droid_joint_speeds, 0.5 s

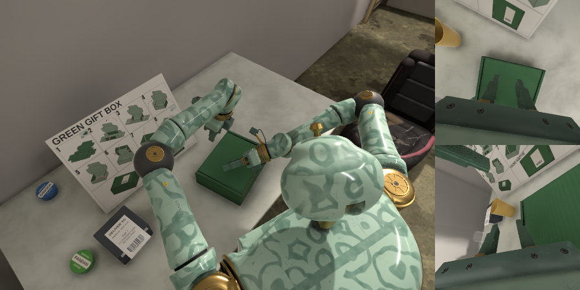R joints 101 45 -118 127 -5 -14 -37, 418 -3 1057, 31 87 -38, 51 -49 -71, 36. L joints 113 4 -98 76 -118 109 66, 517 -9 1130, 18 9 -98, 50 -87 1, 34. Torso joints 363. Base. Camera -21 263 1835, 55 -29 -79, -48 -88 -1

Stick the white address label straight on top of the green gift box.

[-0.19, -0.76, 0.22, -0.21, 0.59, -0.52, 0.50, 0.67, 0.00, 0.00, 0.00, -0.01, 0.00, 0.00, -0.01, 0.69, 0.000, 0.000, 0.000, 0.000]
